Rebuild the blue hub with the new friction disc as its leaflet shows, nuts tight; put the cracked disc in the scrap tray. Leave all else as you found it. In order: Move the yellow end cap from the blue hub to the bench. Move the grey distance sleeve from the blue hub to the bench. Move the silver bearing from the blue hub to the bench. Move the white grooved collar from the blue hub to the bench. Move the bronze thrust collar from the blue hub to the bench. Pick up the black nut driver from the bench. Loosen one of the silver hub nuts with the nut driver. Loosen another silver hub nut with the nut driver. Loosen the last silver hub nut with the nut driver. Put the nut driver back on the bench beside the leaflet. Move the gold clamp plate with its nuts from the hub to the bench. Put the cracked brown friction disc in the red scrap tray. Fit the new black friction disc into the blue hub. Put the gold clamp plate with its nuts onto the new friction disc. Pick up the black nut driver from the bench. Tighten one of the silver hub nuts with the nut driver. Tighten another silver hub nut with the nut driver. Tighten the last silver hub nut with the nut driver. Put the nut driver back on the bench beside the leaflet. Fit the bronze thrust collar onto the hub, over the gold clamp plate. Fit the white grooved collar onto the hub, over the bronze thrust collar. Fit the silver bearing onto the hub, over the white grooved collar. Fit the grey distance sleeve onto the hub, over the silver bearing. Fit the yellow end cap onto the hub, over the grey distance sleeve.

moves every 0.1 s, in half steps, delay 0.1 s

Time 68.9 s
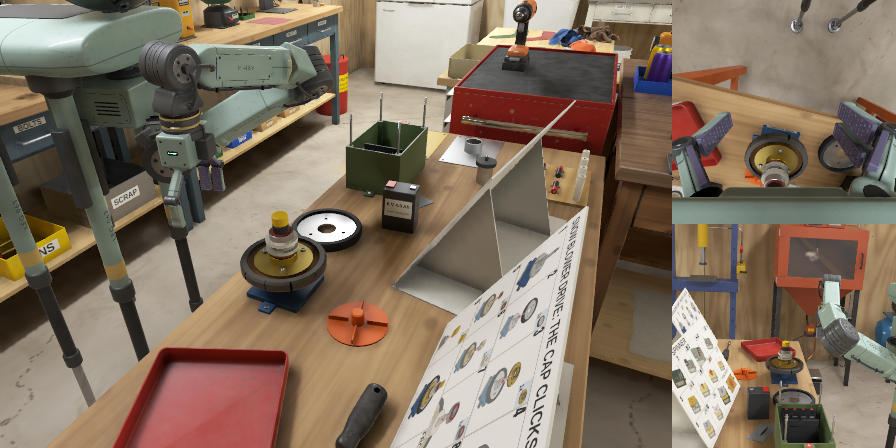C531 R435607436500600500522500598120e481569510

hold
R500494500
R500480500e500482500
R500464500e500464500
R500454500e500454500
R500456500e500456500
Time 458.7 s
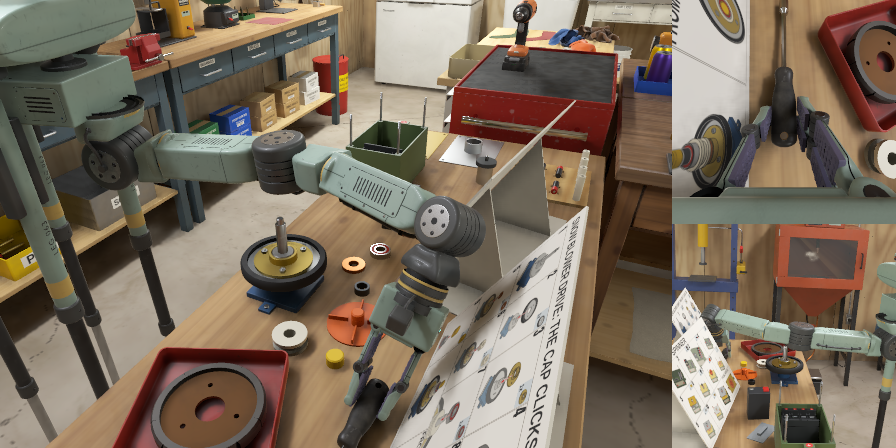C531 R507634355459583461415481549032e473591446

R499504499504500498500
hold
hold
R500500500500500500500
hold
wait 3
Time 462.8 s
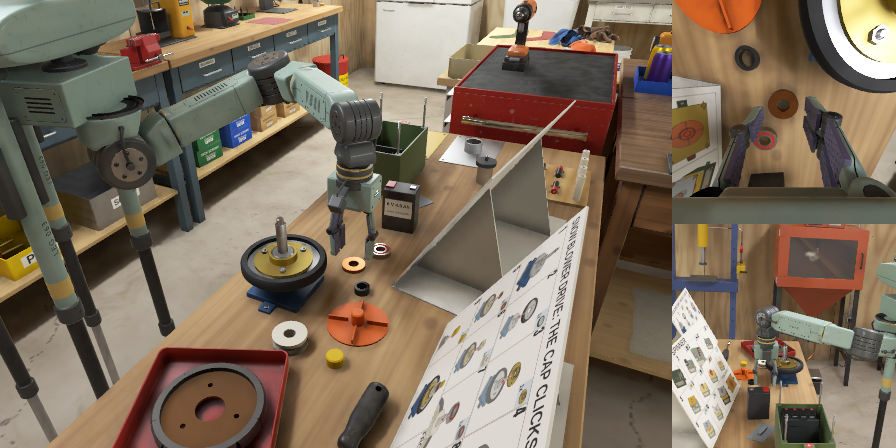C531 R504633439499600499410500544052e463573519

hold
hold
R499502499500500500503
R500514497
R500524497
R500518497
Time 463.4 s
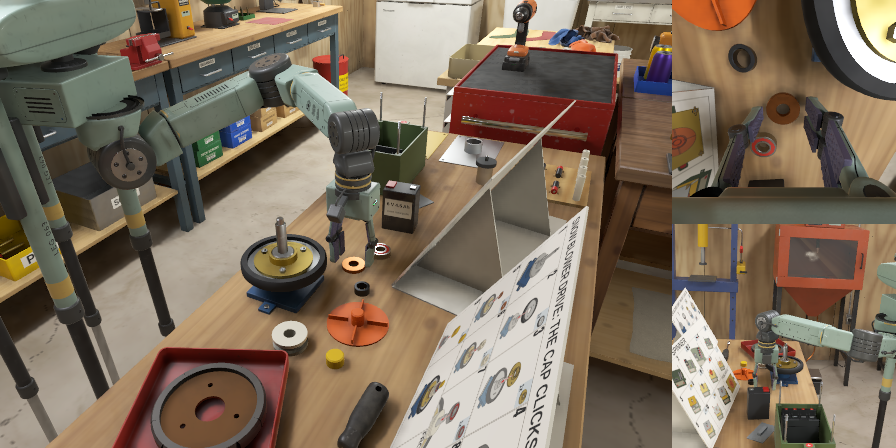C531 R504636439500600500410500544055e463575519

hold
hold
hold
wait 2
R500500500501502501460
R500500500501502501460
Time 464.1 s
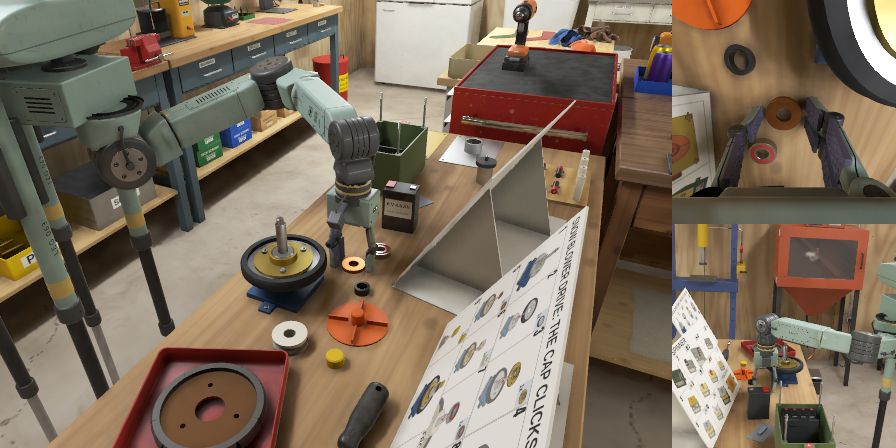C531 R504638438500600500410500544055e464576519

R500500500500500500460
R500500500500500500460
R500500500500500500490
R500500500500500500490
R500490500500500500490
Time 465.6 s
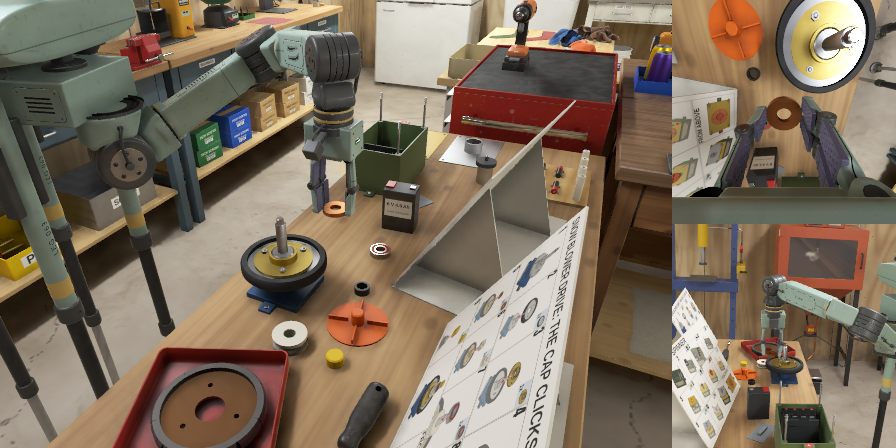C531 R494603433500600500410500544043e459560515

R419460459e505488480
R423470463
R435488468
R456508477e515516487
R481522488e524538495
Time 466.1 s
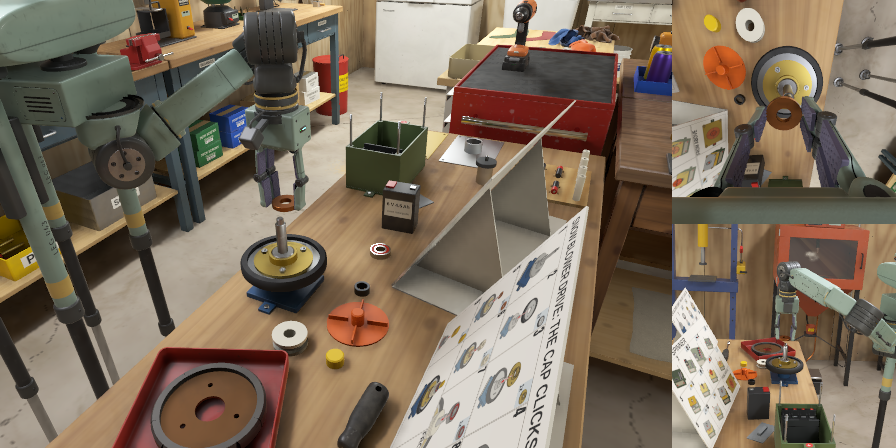C531 R474596423500600501410500544043e459555510

R497522497e516528501
hold
R500502500
hold
hold
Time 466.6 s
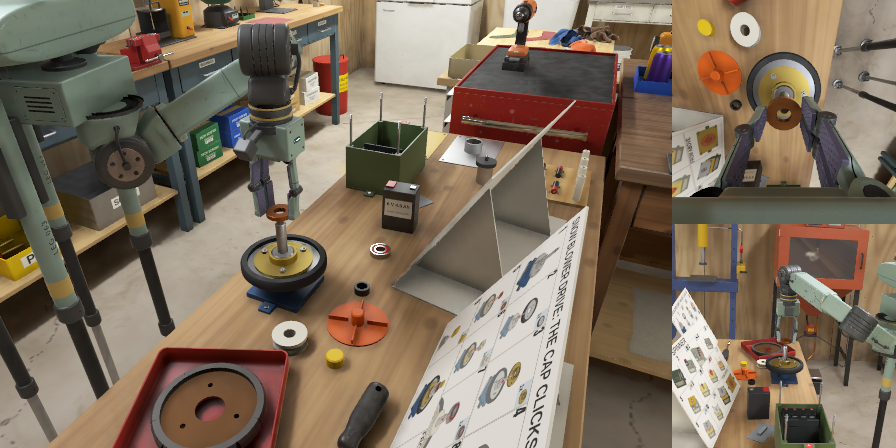C531 R473599422500600500410499544043e463561509

R500502500
R500506500
R500510500
R500510500
R497510500
R499510499
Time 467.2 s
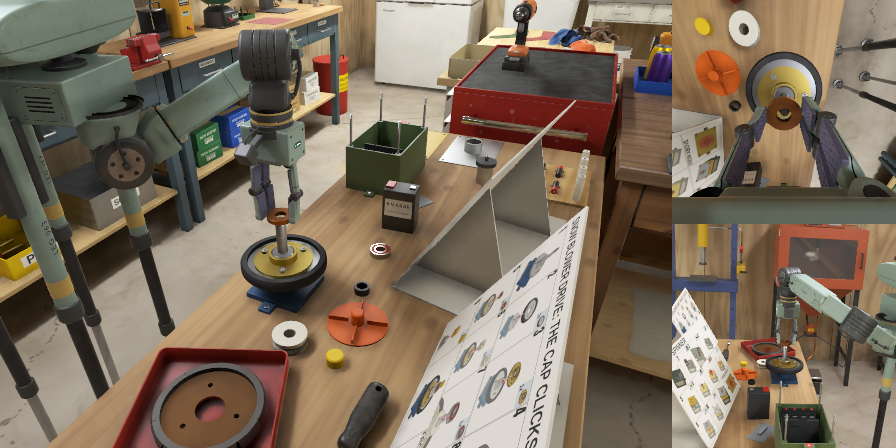C531 R473601422500600500410499544043e463561510

R500510500
R500510500
R500510500
R500512500
R500512500
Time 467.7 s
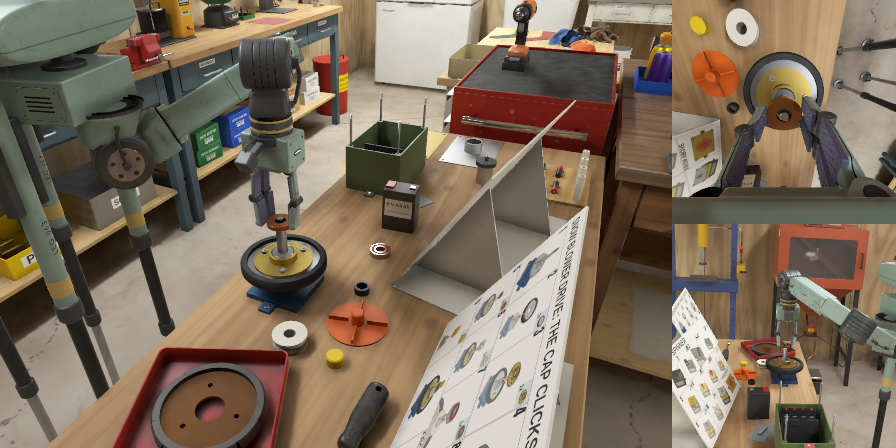C531 R473604422500600500410499544043e463563510

R501510501
R500510500
R500510500
R500512500
R500510500
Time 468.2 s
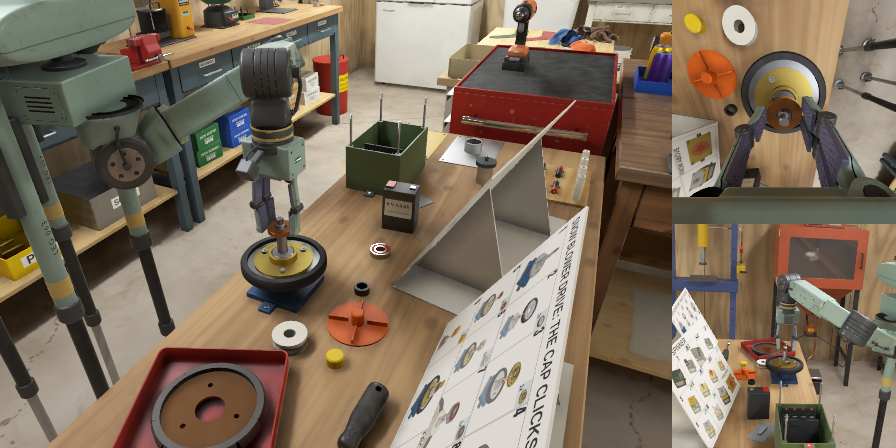C531 R473607422500600500410499544043e464564510

R500510500
R500510500
R500510500
R500510500
R500510500
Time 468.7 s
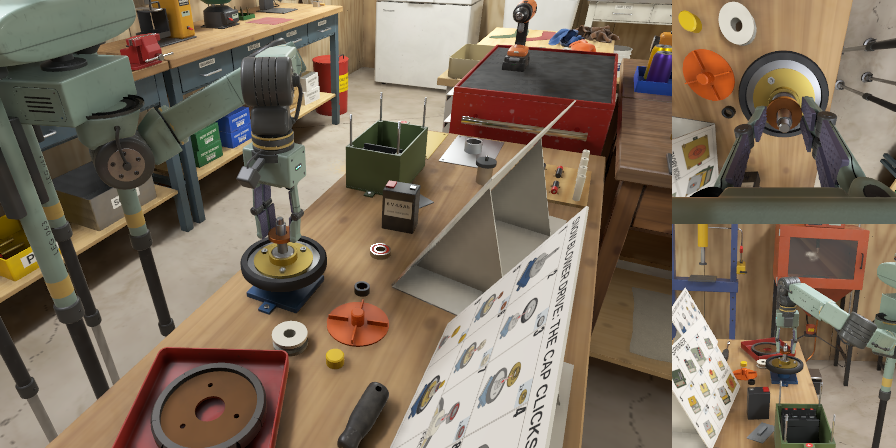C531 R473610422500600500410499544043e464565511

R500510500
R500510500
R500512500
R500512500
R500510500
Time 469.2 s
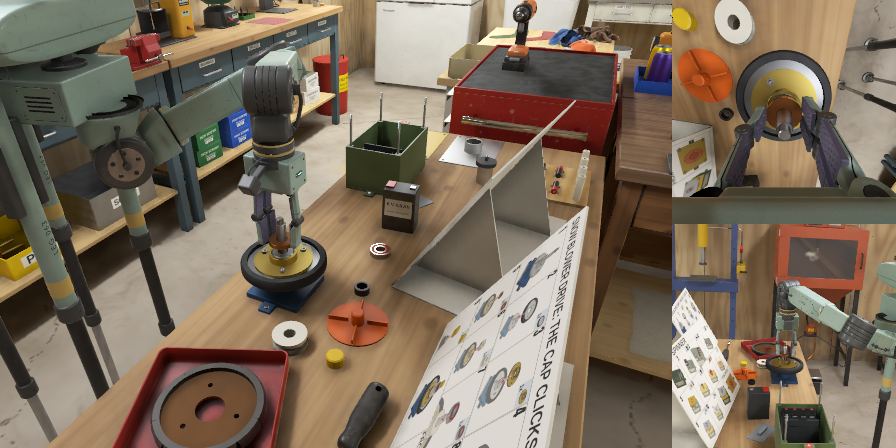C531 R473613422500600500410499544043e465567511

R500510500
R500510500
R500510500
R500510500
R500508500
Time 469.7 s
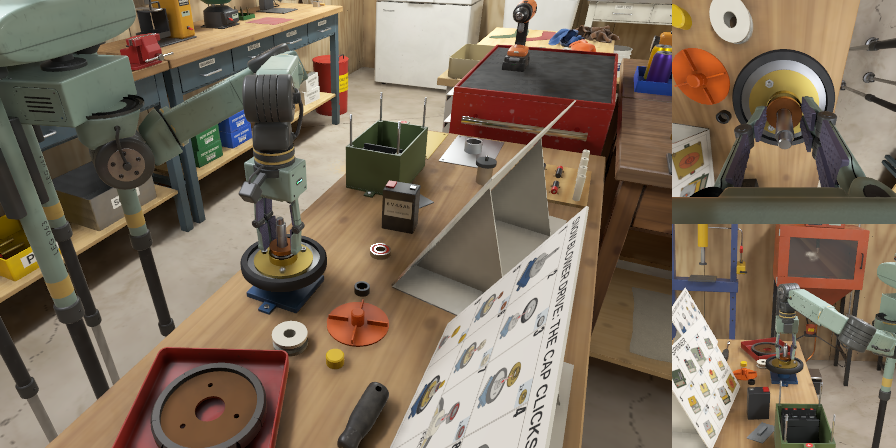C531 R473616422500600500410499544043e465568511

hold
hold
hold
R500500500499500499524
hold
R500500500500500500500
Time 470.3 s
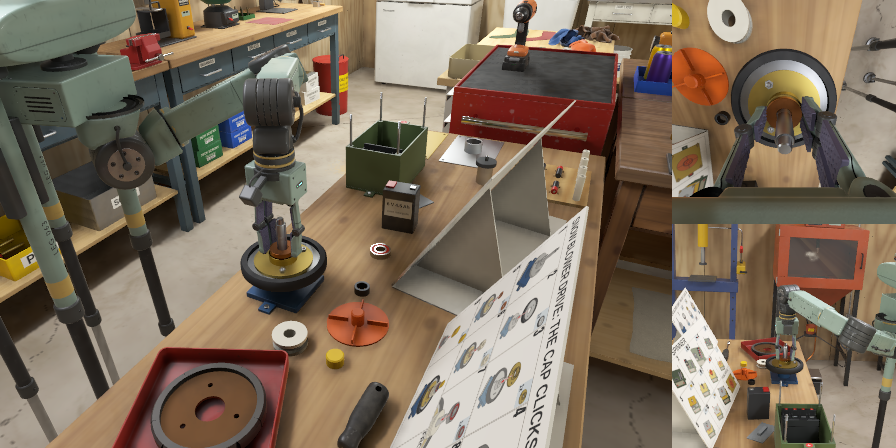C531 R473617422500600500410500544044e465569512

hold
hold
hold
R500488500
R500466500
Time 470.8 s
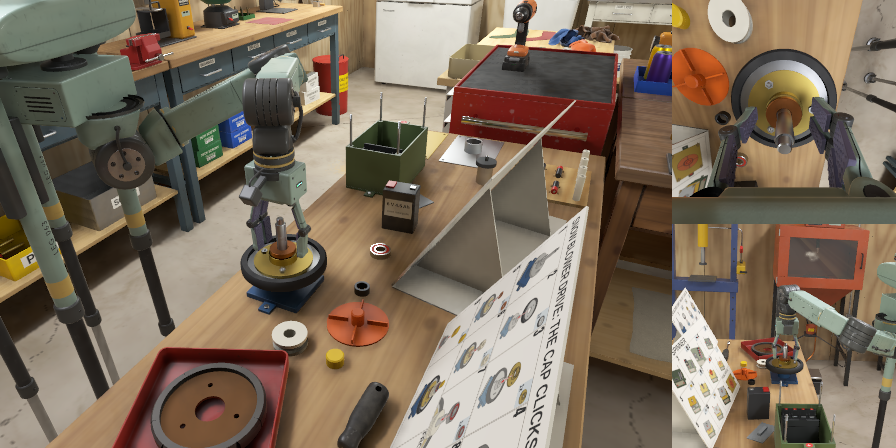C531 R473617422500600500410500544067e465569512

R500446500
R500436500
R500430500
R500430500
R503448481
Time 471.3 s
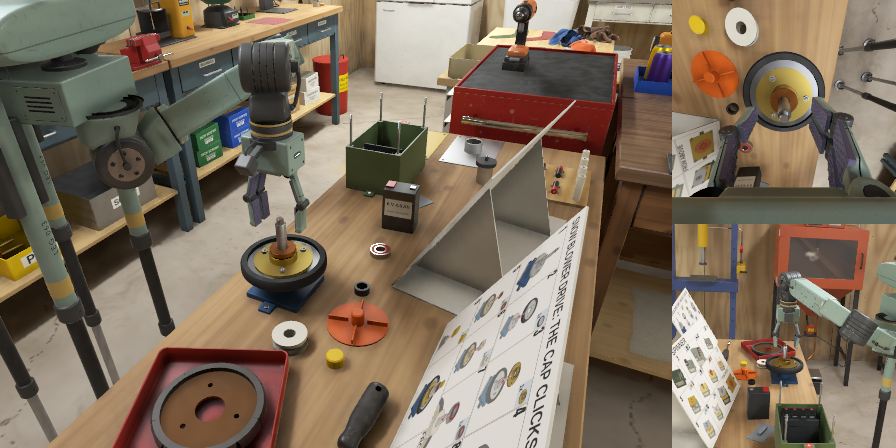C531 R473603422500600500410500544067e463562510

R507480444
R511510419
R512532409
R512544409
R512552409
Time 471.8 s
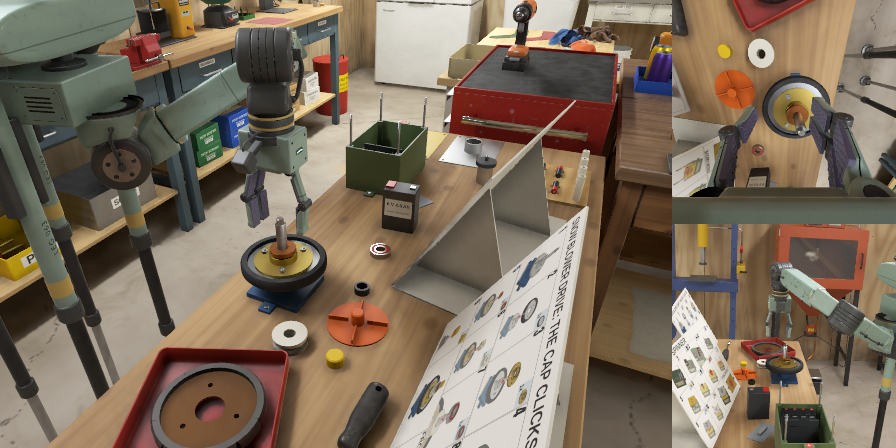C531 R475599408499600500410499544067e467559495

R510562420
R510580436
R506588460
R503592481
R500584494
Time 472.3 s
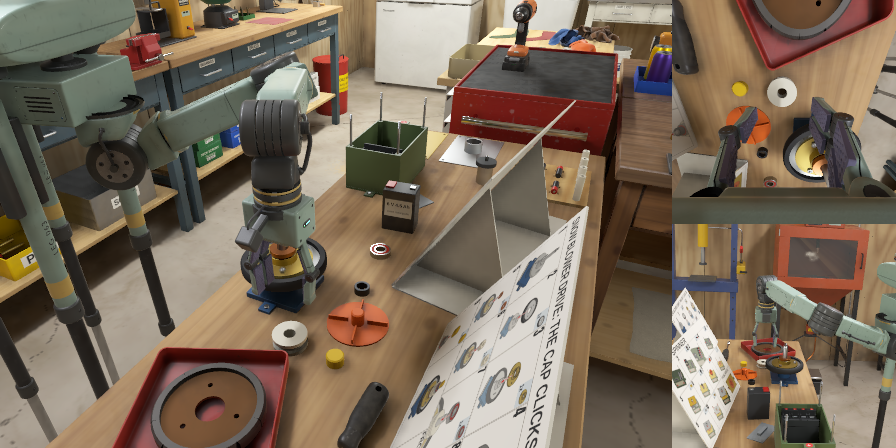C531 R477617389500600501410499544067e472566478

R500564500
R500540500
hold
hold
hold
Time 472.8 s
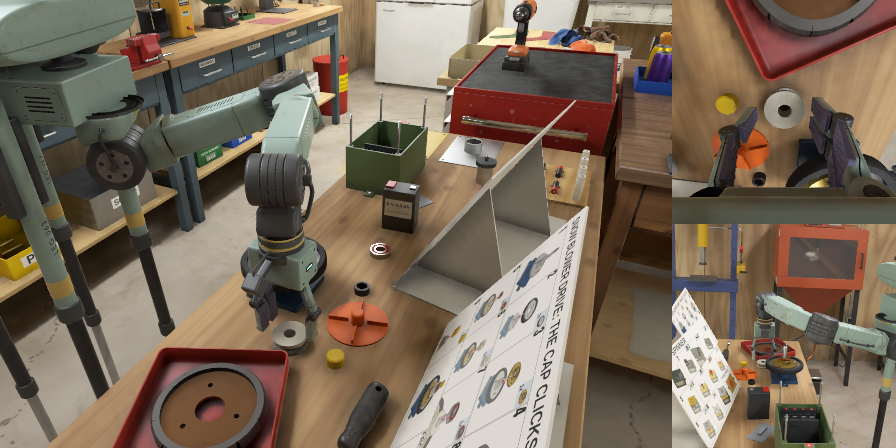C531 R477632388500600500410500544067e474573478

R499516501
R499532501
R500534500
R500526500
R499514501
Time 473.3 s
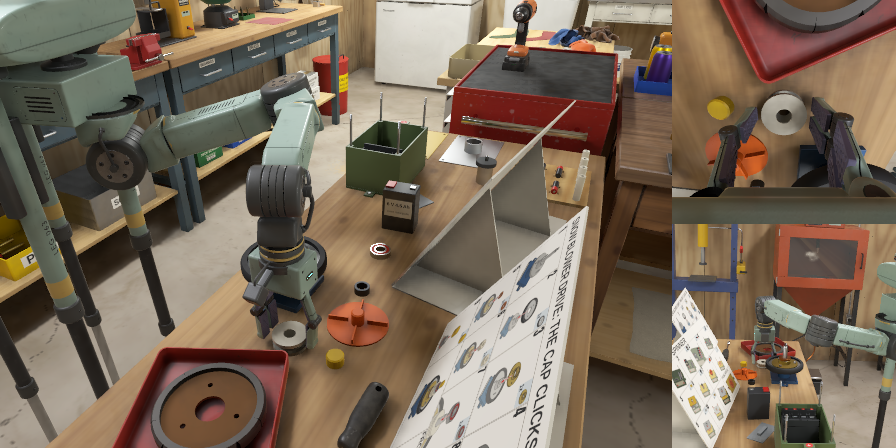C531 R477637388500600500410500544067e475575479

hold
hold
R501500499500500500460
R501500499500500500460
R500500500500500500460
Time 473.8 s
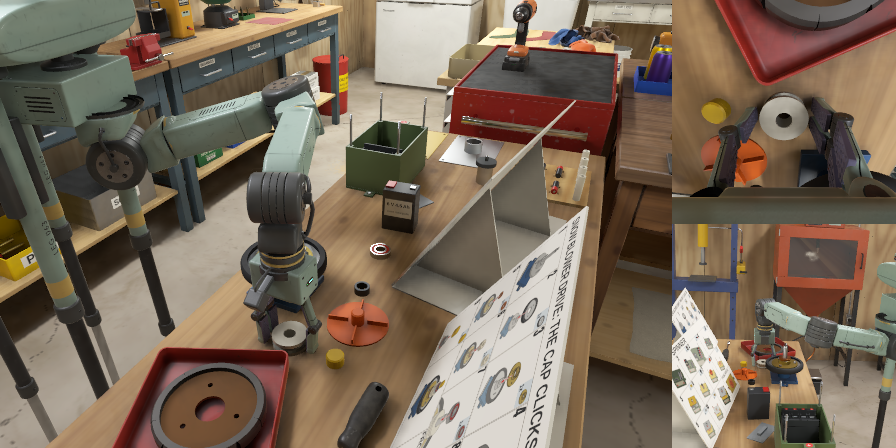C531 R477639388500600500410500544066e475576479

R500500500500500500460
R500500500500500500460
R500500500500500500490
R500500500500500500490
R500500500500500500490
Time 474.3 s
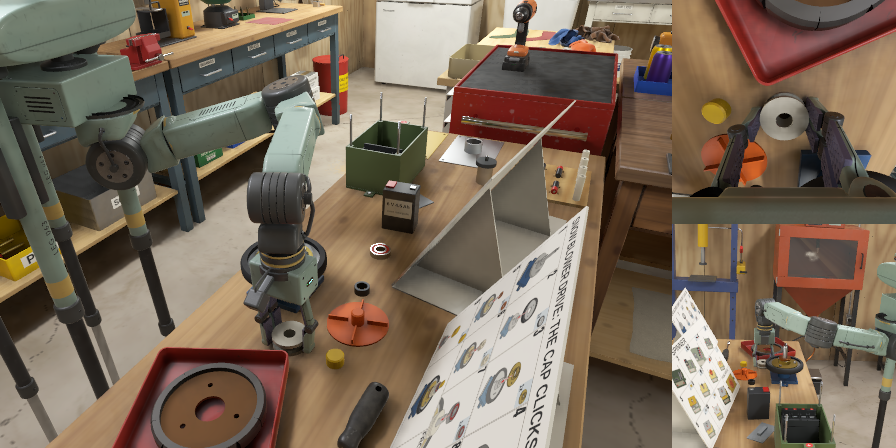C531 R477639388500600500410500544054e475576479

R500496500
R500480500
R500462500
R500440500
R500424500
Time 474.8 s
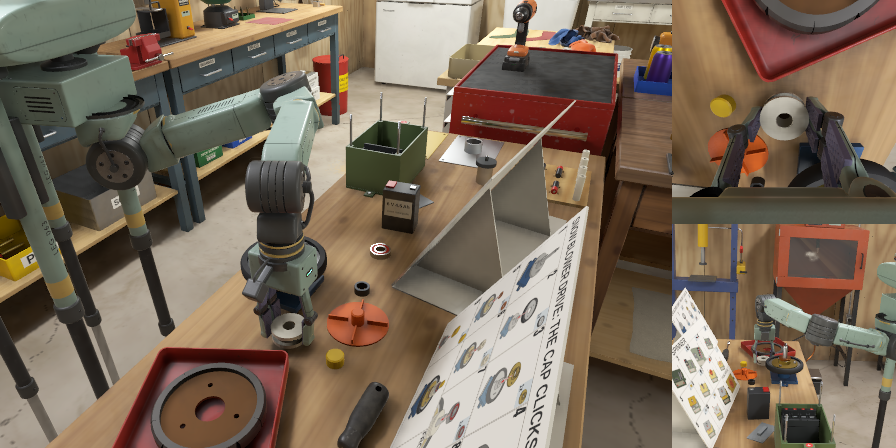C531 R477633388500600500410500544054e475574479

R499410504
R498404511
R496406531
R493418556
R491434575
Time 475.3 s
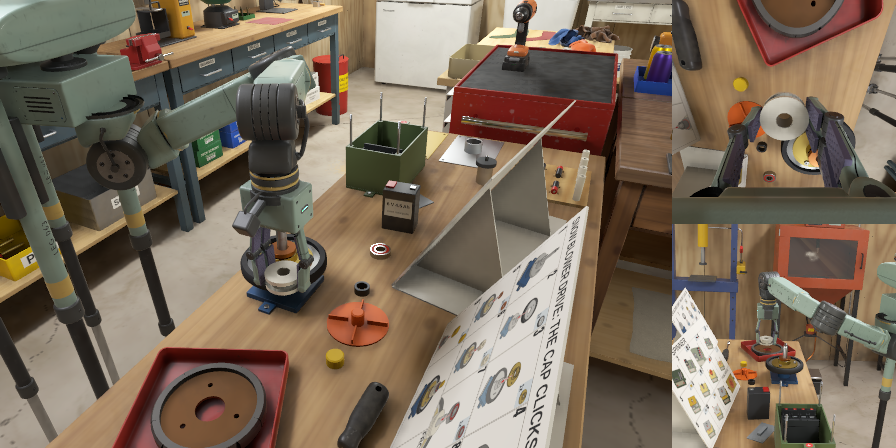C531 R477609393500600500410500544054e471563481

R490450585
R489456590
R489462590
R490480580
R492500566
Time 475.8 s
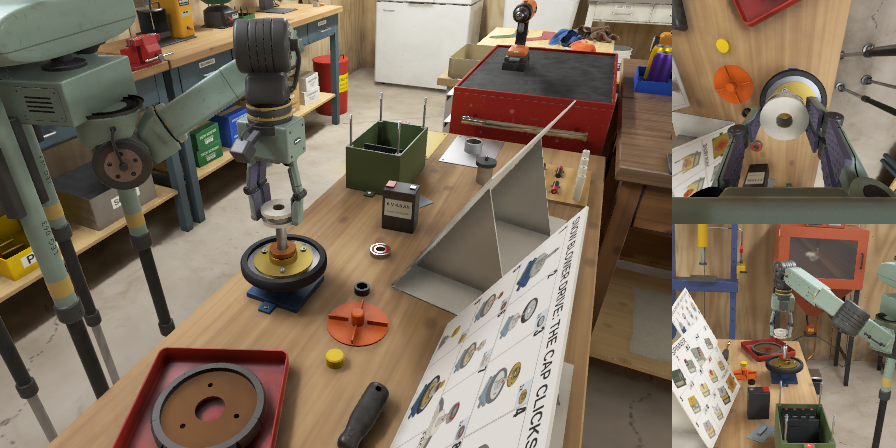C531 R474596414501600499410501545054e464558501

R496518537
R499524513
R500518500
hold
R500502500
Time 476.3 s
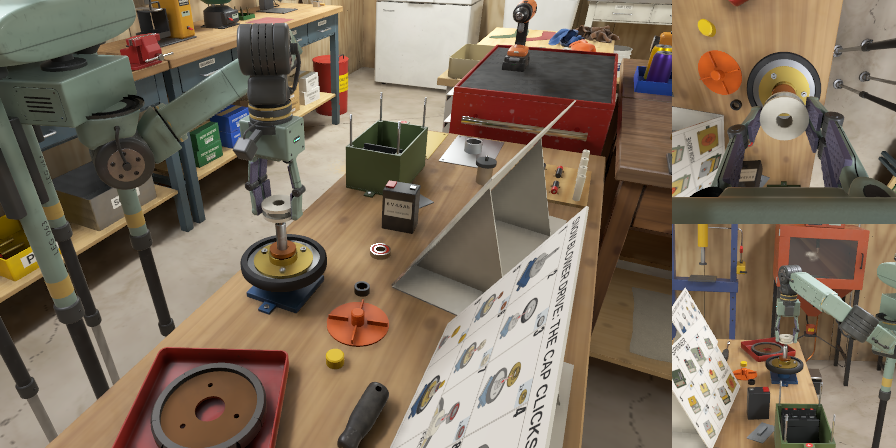C531 R473599422500600500410500544054e462560510

hold
hold
R500504500
R500508500
R500510500
R500510500
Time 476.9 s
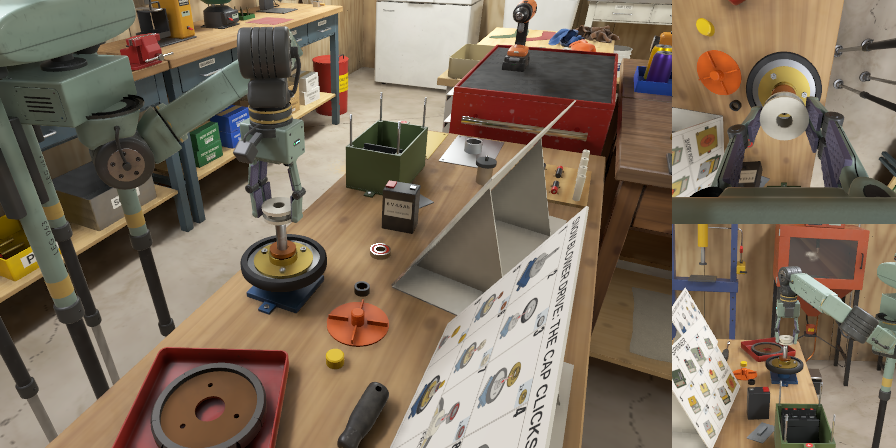C531 R473600423500600500410500544054e463561510

R500510500
R500510500
R500510500
R501510501
R501510501
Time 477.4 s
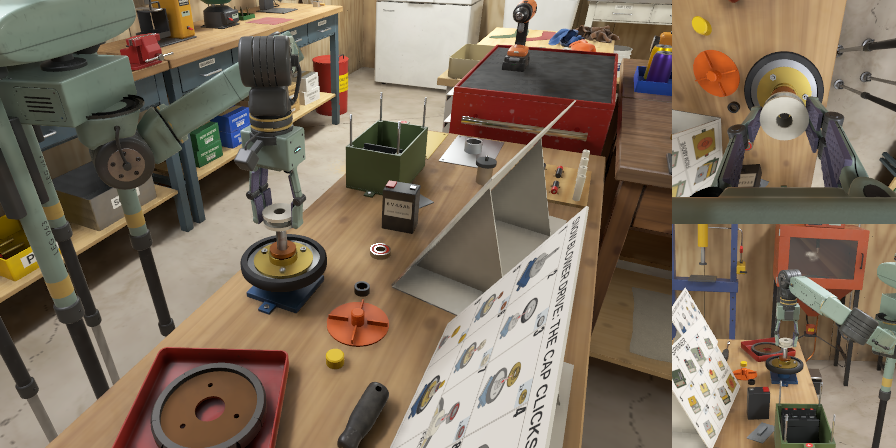C531 R473603423500600500410500544054e463562510

R500512500
R500512500
R500510500
R500510500
R500512500
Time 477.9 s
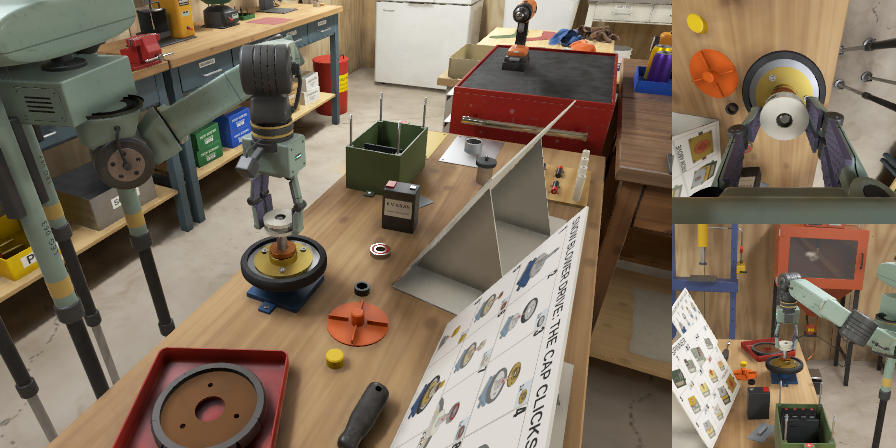C531 R473606423500600500410500544054e464563511

R500510500
R500508500
R500510500
R500510500
R500510500
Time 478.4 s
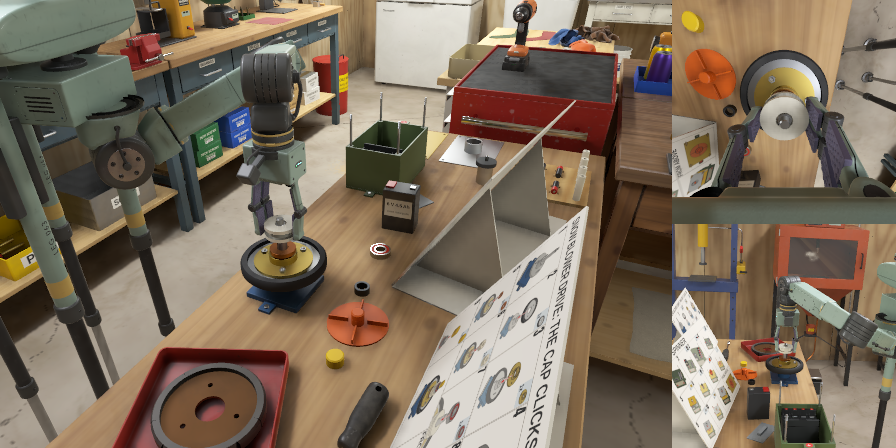C531 R473609423500600500410500544054e464565511

R500510500
R500512500
R500510500
R500510500
R500510500
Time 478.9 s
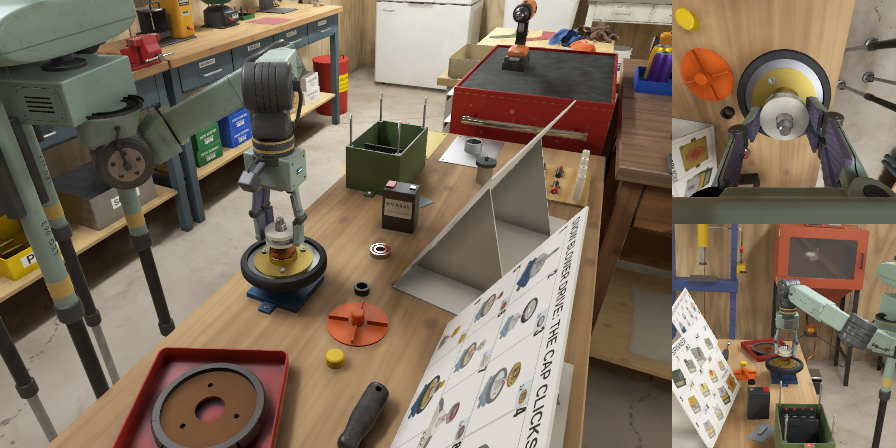C531 R473612423500600500410500544054e464566511

R500510500
R500510500
R500510500
R500510500
hold
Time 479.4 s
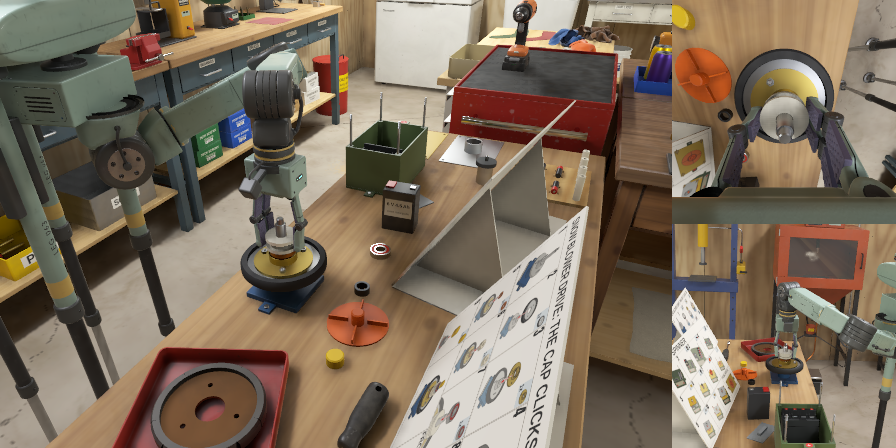C531 R473615423500600500410500544054e465567512

hold
R500500500
hold
R500500500500500500510
hold
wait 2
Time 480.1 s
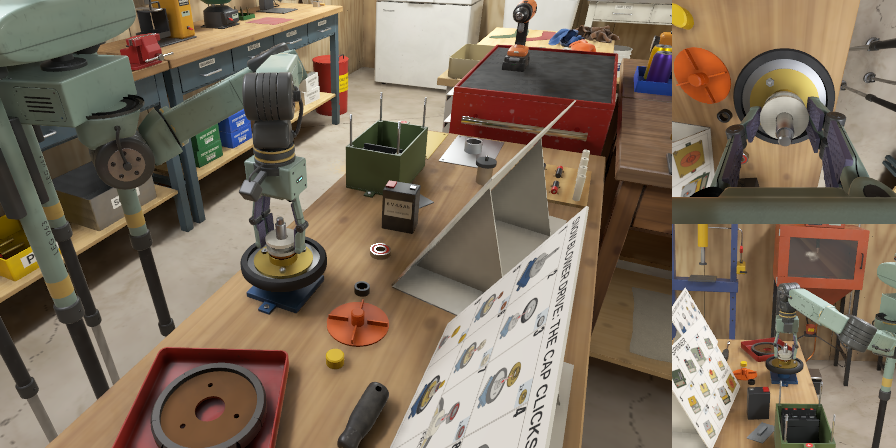C531 R473615423500600500410500544060e465568512

R500496500
R500476500
R500454500
R500438500
R501432501
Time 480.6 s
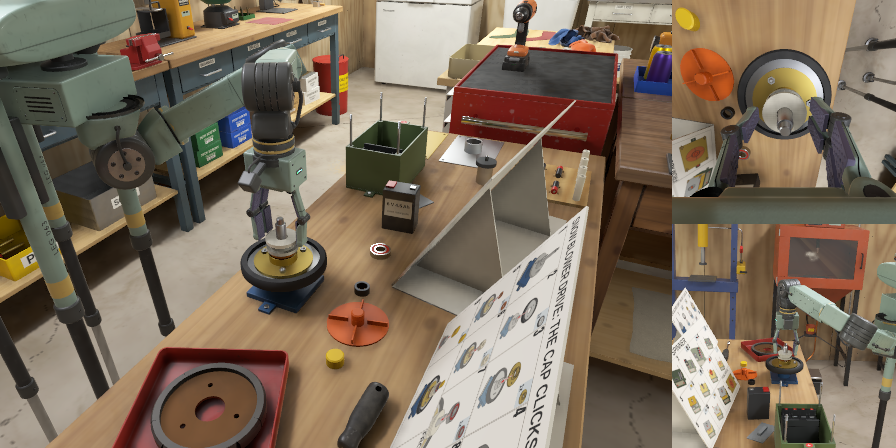C531 R473610423500600500410500544064e464565511

R509432505
R520440513
R548474527
R574506543
R586530551
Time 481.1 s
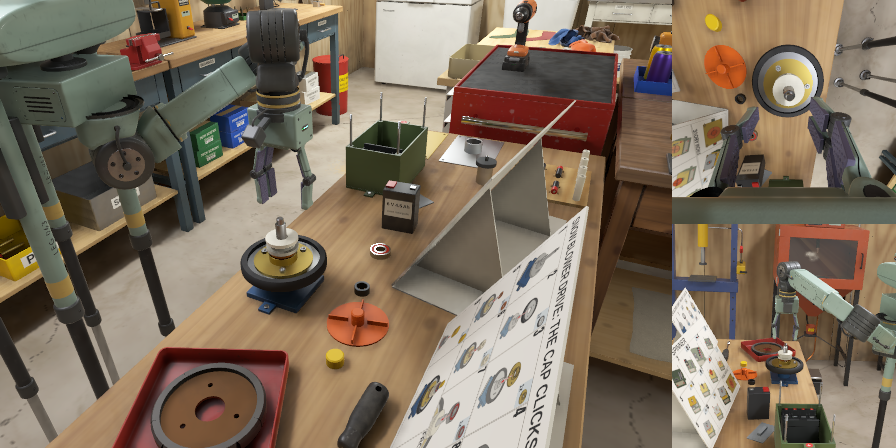C531 R478595426500600500410500544064e462560511

R586536551
R585536550
R587538549
R583540548
R582546547
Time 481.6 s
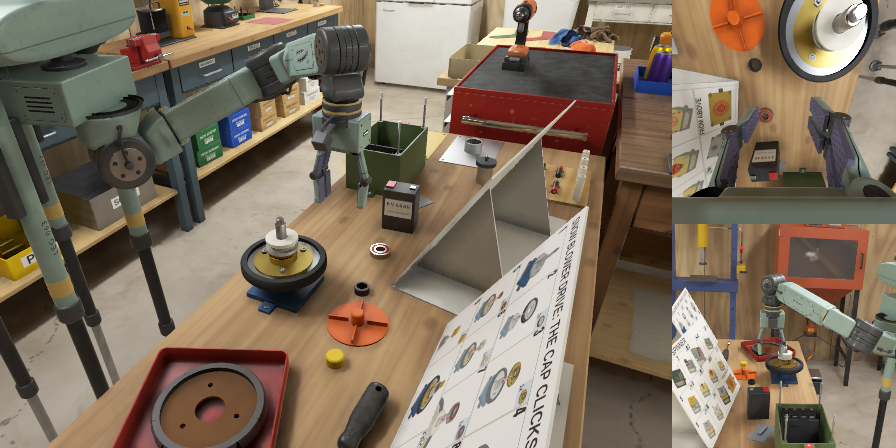C531 R501604439499600500410499545064e463569517

R571562540
R554578530
R532590518
R513588506
R501574501
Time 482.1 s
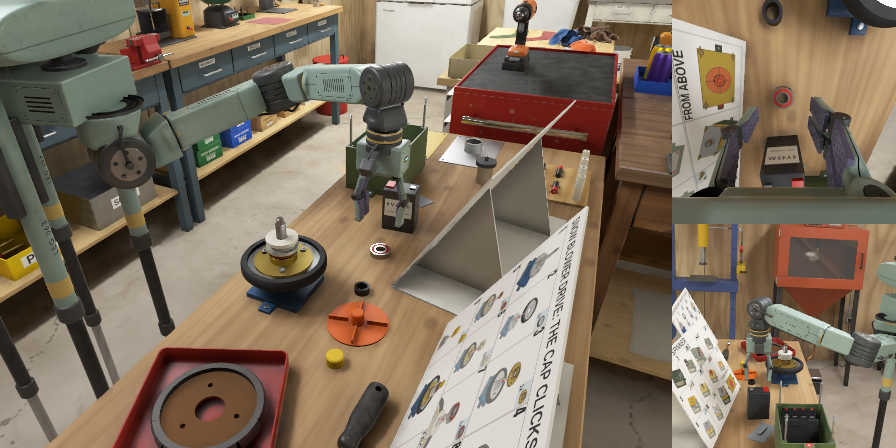C531 R518622449499600500410499544064e465579519

R500552500
R500528500
hold
hold
hold
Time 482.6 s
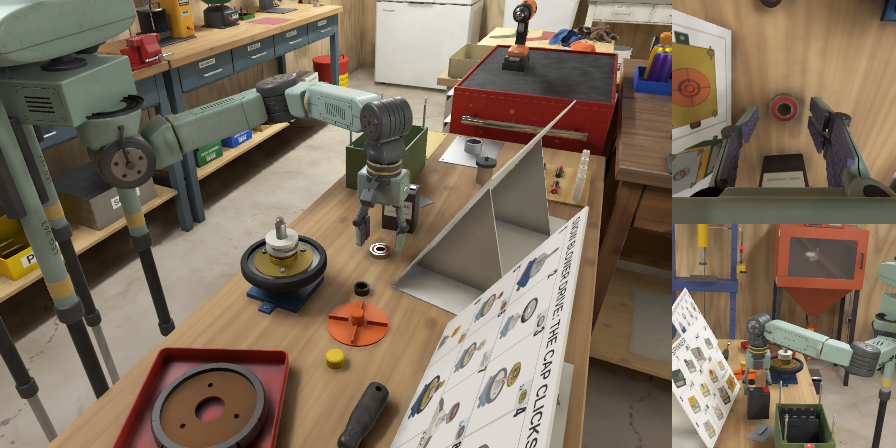C531 R518634449500600500410500544064e465585521

R500500500
R500502500
R500510500
R499518499
R499520499
R500516500
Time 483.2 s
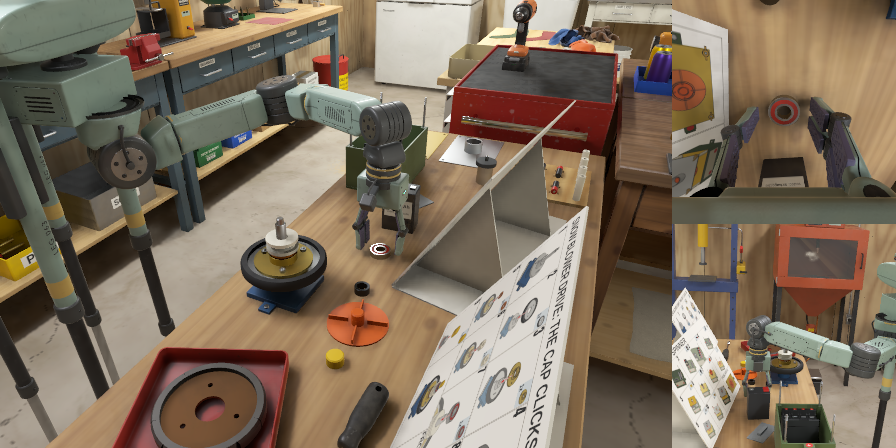C531 R518636449500600500410500544064e465586521

R500510500
hold
hold
hold
R500500500500500500460
R500500500500500500460
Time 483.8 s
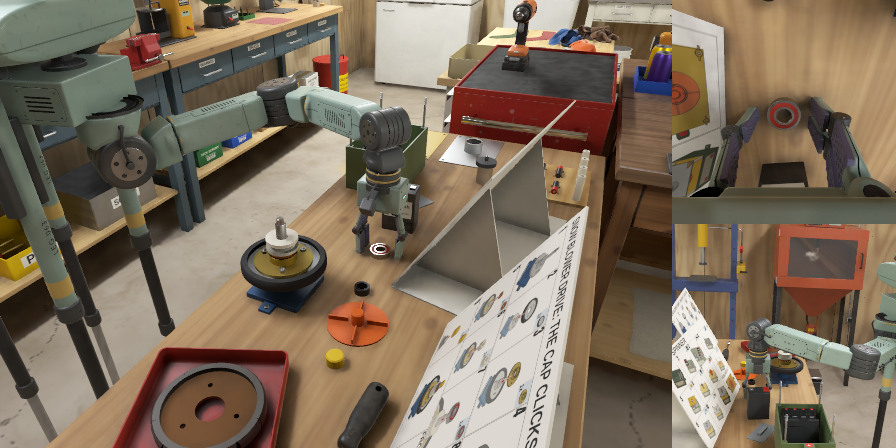C531 R518638449500600500410500544064e465587522

R500500500500500500460
R500500500500500500460
R500500500500500500460
R500500500500500500460
R500500500500500500490
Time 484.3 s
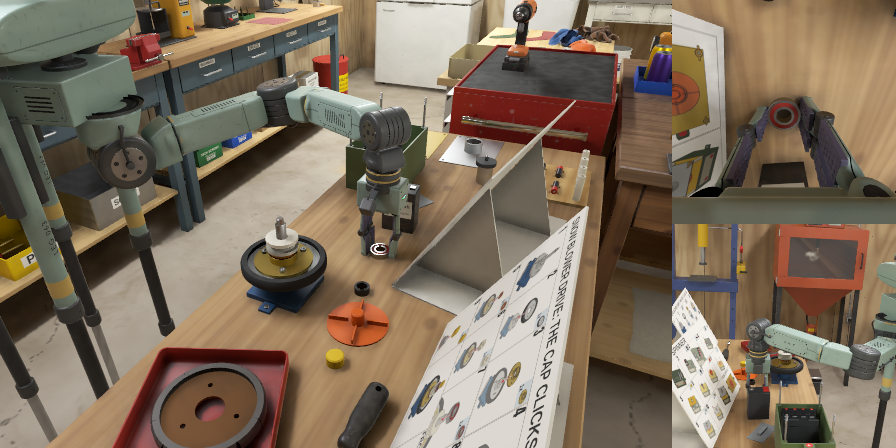C531 R518638449500600500410500544040e465587522

R500500500500500500490
R500490500500500500490
R500472500
R500450500
R500428500
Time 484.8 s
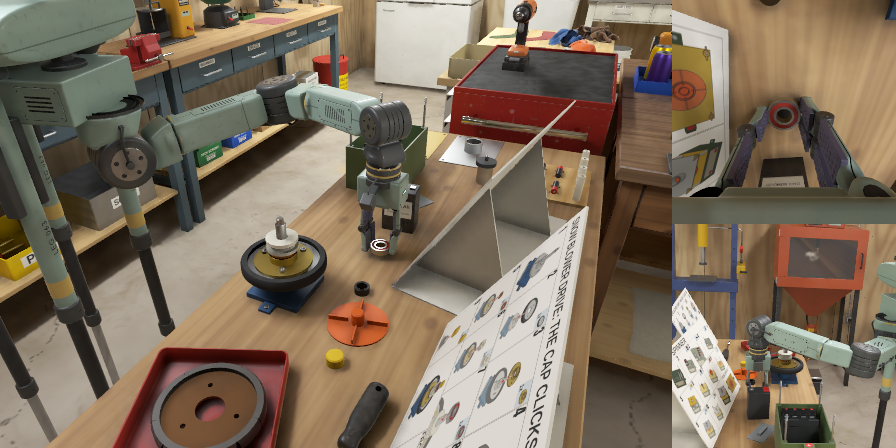C531 R518634449500600500410500544039e465586521

R493414496
R480406490
R461412478
R440430465
R427446456
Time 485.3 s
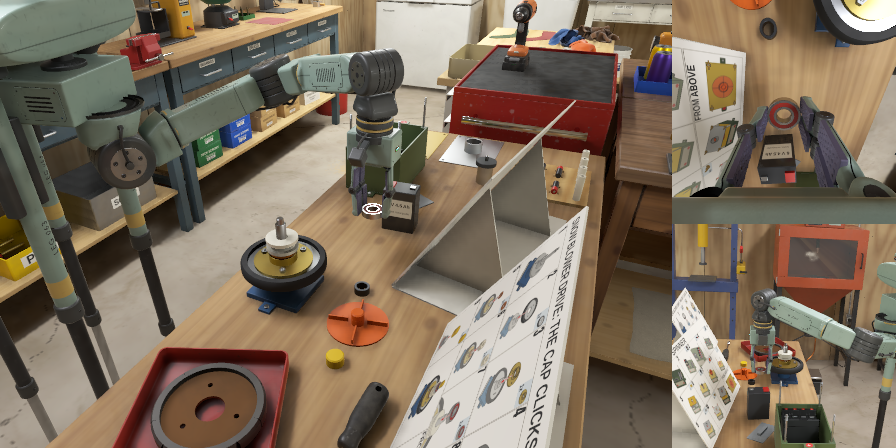C531 R512612445500600500410500544039e464575519

R421456453
R417460452
R417460452
R415460450
R415462450
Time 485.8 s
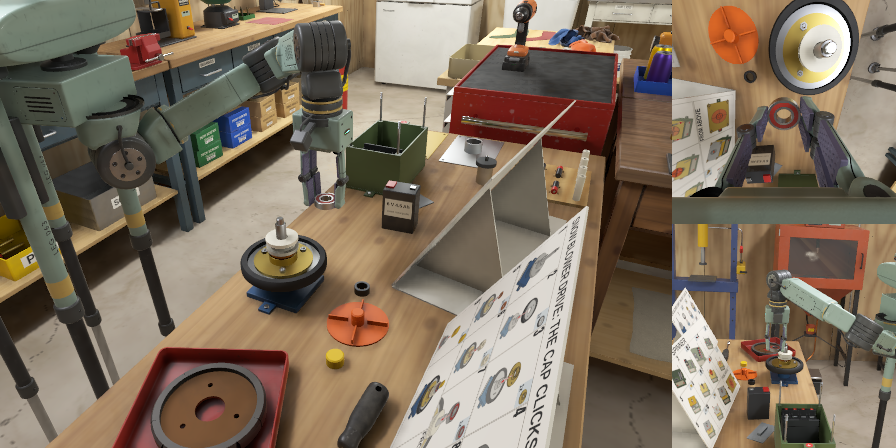C531 R490599432501600500410500544039e462565515

R423474454
R434492462
R455510473
R480524487
R497522497
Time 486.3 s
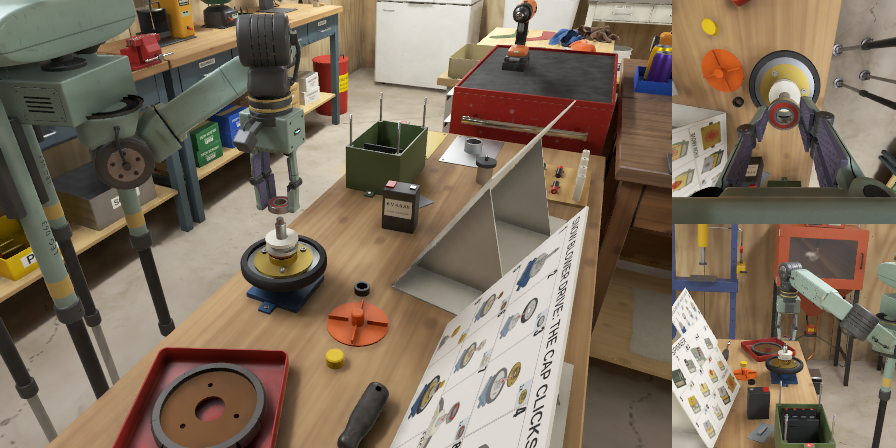C531 R473596423501600501410500544039e462559509

R501512501
hold
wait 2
R500502500
R499506499
R499510499
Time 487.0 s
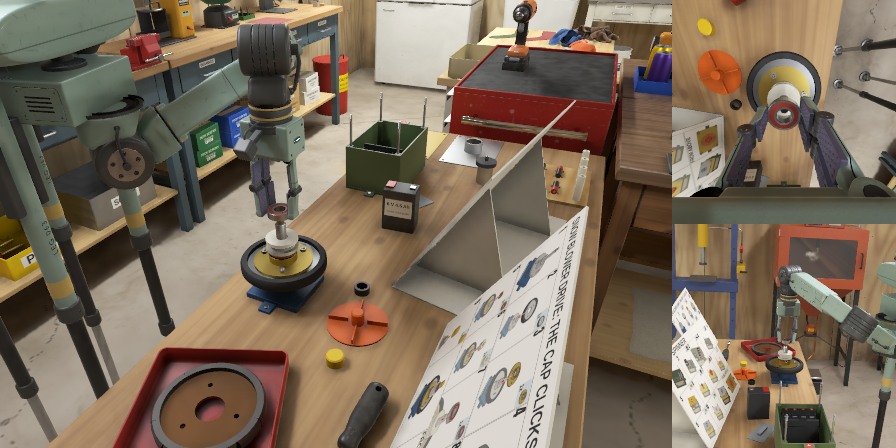C531 R473599423500600500410500544039e463561510

R500510500
R500510500
R500510500
R500510500
R500510500
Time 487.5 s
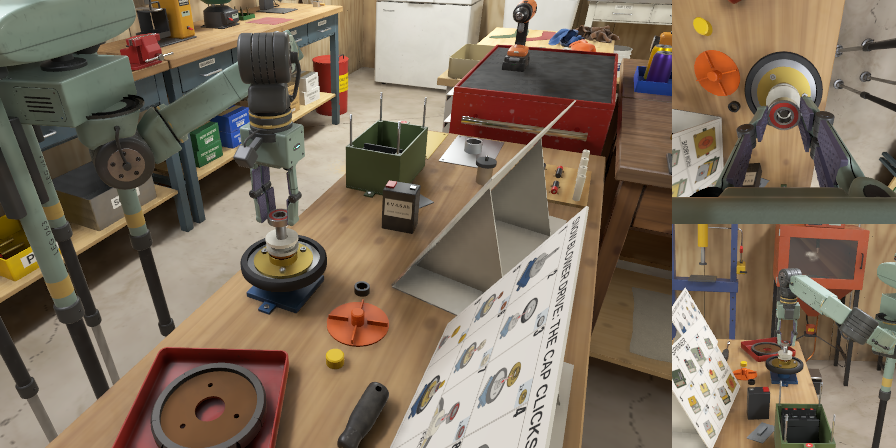C531 R473602423500600500410500544039e463562510

R500510500
R500510500
R500510500
R500510500
R501510501
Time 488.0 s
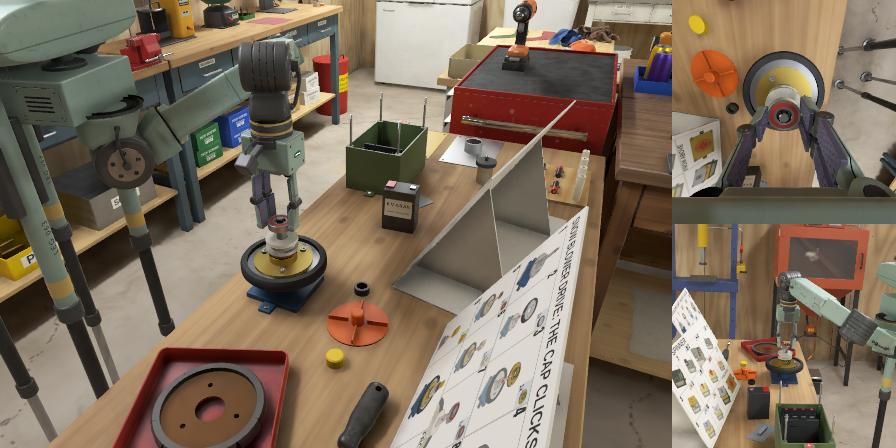C531 R473605423500600500410500544039e464563510

R501510501
R500512500
R500512500
R500510500
R500510500
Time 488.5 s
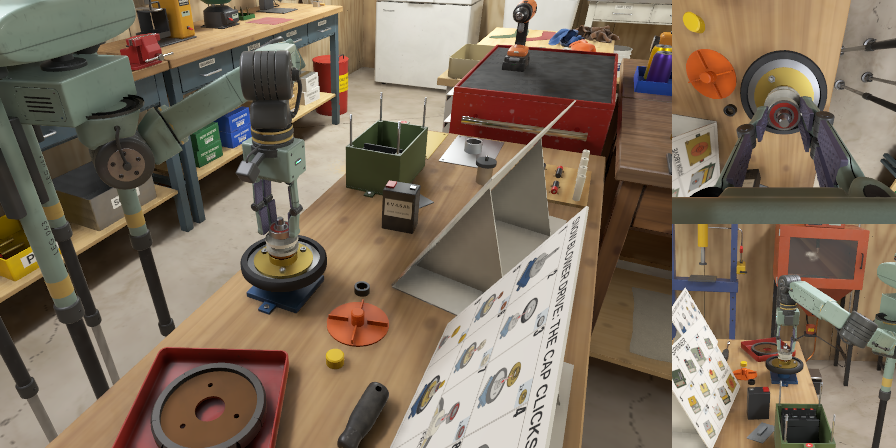C531 R473608423500600500410500544039e464565511

R500508500
hold
hold
hold
R500500500500500500510
hold
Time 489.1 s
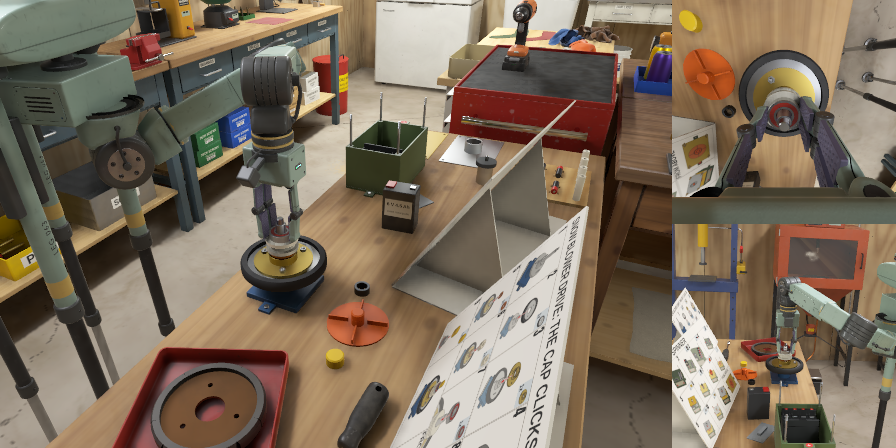C531 R473610423500600500410500544039e464565511

hold
hold
R500488500
R500464500
R500444500
